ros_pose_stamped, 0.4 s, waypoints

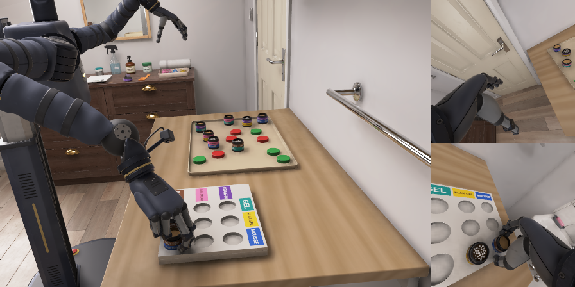R 261 -691 37, 0 0 -100, 49 -87 0, 50, tips 15 14 124, 24 79 126, 6 79 125, -10 41 61, -22 40 56. L 495 269 320, 0 0 -100, -100 0 0, 96, tips 15 12 123, 21 -106 124, 4 -106 125, -13 -107 122, -28 -104 102. Base. Camera 183 -1261 467, 28 88 -38, 95 -32 -6
right_pose: {position: {x: 0.2607, y: -0.6908, z: 0.0368}, orientation: {x: 0.967, y: 0.256, z: 0.000, w: 0.001}}
right_gripper: {position: 0.0504}
right_thumb: {thumb_x: 0.0147, thumb_y: 0.0140, thumb_z: 0.1243}
right_index: {index_x: 0.0241, index_y: 0.0794, index_z: 0.1256}
right_middle: {middle_x: 0.0065, middle_y: 0.0794, middle_z: 0.1250}
right_ring: {ring_x: -0.0100, ring_y: 0.0408, ring_z: 0.0612}
right_little: {little_x: -0.0219, little_y: 0.0400, little_z: 0.0564}
left_pose: {position: {x: 0.4953, y: 0.2686, z: 0.3199}, orientation: {x: -0.707, y: 0.707, z: 0.000, w: 0.000}}
left_gripper: {position: 0.0960}
left_thumb: {thumb_x: 0.0151, thumb_y: 0.0120, thumb_z: 0.1231}
left_index: {index_x: 0.0211, index_y: -0.1057, index_z: 0.1242}
left_middle: {middle_x: 0.0040, middle_y: -0.1062, middle_z: 0.1253}
left_ring: {ring_x: -0.0125, ring_y: -0.1069, ring_z: 0.1215}
left_little: {little_x: -0.0281, little_y: -0.1044, little_z: 0.1022}
base: {forward: 0.0000, left: 0.0000, turn_left: 0.000}

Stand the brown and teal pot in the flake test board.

right_pose: {position: {x: 0.2617, y: -0.6894, z: 0.0566}, orientation: {x: 0.966, y: 0.257, z: 0.001, w: -0.002}}
right_gripper: {position: 0.0507}
right_thumb: {thumb_x: 0.0149, thumb_y: 0.0132, thumb_z: 0.1243}
right_index: {index_x: 0.0241, index_y: 0.0795, index_z: 0.1256}
right_middle: {middle_x: 0.0064, middle_y: 0.0801, middle_z: 0.1249}
right_ring: {ring_x: -0.0100, ring_y: 0.0408, ring_z: 0.0643}
right_little: {little_x: -0.0218, little_y: 0.0406, little_z: 0.0577}
left_pose: {position: {x: 0.4954, y: 0.2692, z: 0.3196}, orientation: {x: -0.707, y: 0.707, z: 0.000, w: 0.000}}
base: {forward: 0.0002, left: 0.0000, turn_left: 0.001}
